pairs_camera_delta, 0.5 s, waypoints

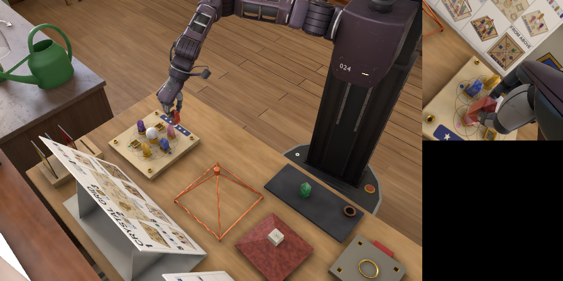R -115 -85 1093, 5 66 75, -68 57 -46, 8, tips 13 24 104, 13 52 105, 6 38 53, -8 34 48, -18 34 44. Base. Camera 881, -5 -67 -75

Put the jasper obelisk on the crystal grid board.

position x=-65 y=-6 z=+63 rotation rx=-0.1 ry=+0.0 rz=+0.5 grip=-8 thumb thumb_x=+2 thumb_y=+14 thumb_z=-5 index index_x=+2 index_y=-14 index_z=-5 middle middle_x=+0 middle_y=+0 middle_z=+0 ring ring_x=+0 ring_y=+0 ring_z=+0 little little_x=+0 little_y=+0 little_z=+0 | base forward=+0 left=+0 turn_left=+0.0
